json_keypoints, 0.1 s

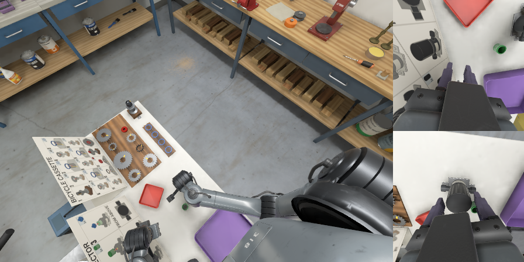R 303 -56 897, 0 0 -100, -96 -28 0, 72. L 253 178 957, 0 0 -100, -38 -92 0, 30. Base. Camera 204 -40 1807, 30 -27 -92, -68 -74 0
{"right": {"points": [303.7, -55.2, 1017.2, 347.6, -42.8, 897.1, 259.3, -68.7, 897.4]}, "left": {"points": [253.1, 178.1, 1077.1, 243.7, 155.2, 957.1, 262.7, 201.4, 957.2]}, "base": [0.0, 0.0, 0.000]}

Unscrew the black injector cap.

{"right": {"points": [303.4, -55.4, 1000.2, 347.6, -42.9, 880.2, 259.3, -68.8, 880.3]}, "left": {"points": [253.1, 178.0, 1077.1, 243.7, 155.0, 957.1, 262.7, 201.2, 957.2]}, "base": [-0.1, 0.0, 0.000]}
